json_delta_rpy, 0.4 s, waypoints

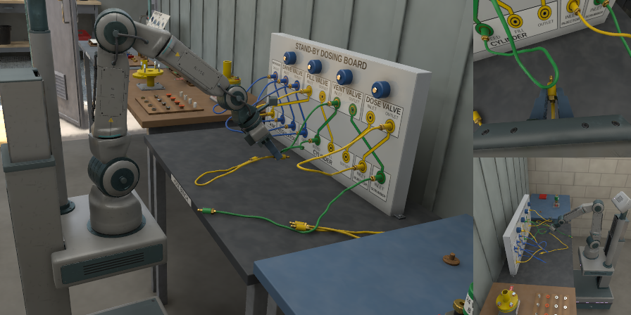R 516 -113 112, 61 -19 -77, -30 -95 0, 15. Base. Camera -188 -1175 604, 44 82 -37, 89 -46 4

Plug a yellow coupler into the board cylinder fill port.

{"arm": {"position": {"x": 95.8, "y": 19.4, "z": -3.7}, "rotation": {"roll": 0.3, "pitch": 0.0, "yaw": 11.9}, "grip": 0.00}}
